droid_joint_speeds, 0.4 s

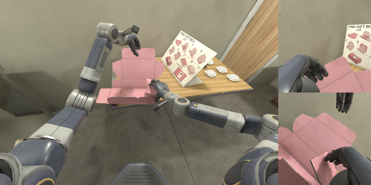R joints 54 70 -111 106 -10 -36 86, 556 -93 862, 50 23 -83, 78 30 55, 96, tips 15 -11 123, 21 99 126, 4 107 125, -12 107 121, -28 103 103. L joints 3 72 -26 61 36 -70 22, 707 7 1062, 19 -41 -89, -95 15 -27, 39, tips 15 -20 124, 21 -74 125, 4 -74 125, -12 -75 122, -27 -77 109. Torso joints 507. Base. Head 0 49. Camera 111 -1 1366, 66 0 -75, 0 -100 0

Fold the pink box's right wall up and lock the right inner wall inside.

[0.00, 0.00, 0.00, 0.00, 0.00, 0.00, 0.00, 0.13, 0.000, 0.000, 0.000, -0.002, 0.000, 0.002, 0.000, 0.000, 0.000, 0.000, 0.000, 0.000, 0.000, 0.000, 0.000, -0.37, 0.32, -0.01, -1.09, -0.31, 0.79, 0.46, 0.59, 0.000, 0.000, 0.000, 0.000, 0.000, 0.000, 0.000, 0.000, 0.000, 0.000, 0.000, 0.000, 0.000, 0.000, 0.000, -0.001, 0.000, 0.000, 0.000, 0.00, 0.00]
